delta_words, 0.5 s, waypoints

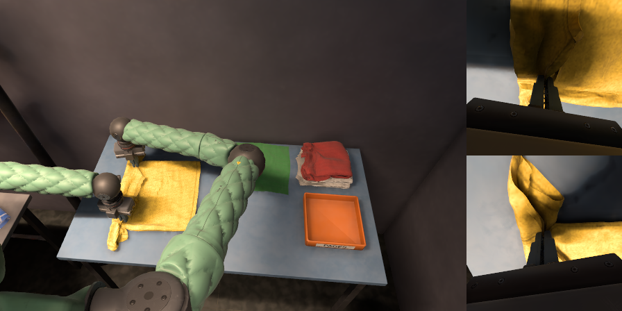R -419 1079 842, 0 100 0, 99 0 16, 3. L -414 1078 588, 0 100 0, 99 0 -16, 4. Base. Camera 1097, -1 77 63, 100 1 0

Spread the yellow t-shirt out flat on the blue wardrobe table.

R right 5 up 20 tipnear 1 cw 2 open 2 L right 1 up 21 near 1 tipaway 1 ccw 1 open 1 B500500500
